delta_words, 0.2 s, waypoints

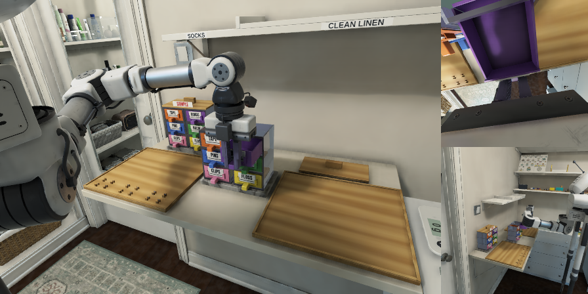R 7 304 562, 0 100 0, 89 0 -45, 15. Base. Camera 456, -3 42 91, 100 8 0

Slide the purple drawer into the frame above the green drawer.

R right 34 down 2 away 68 tipaway 0 close 15 B500500500
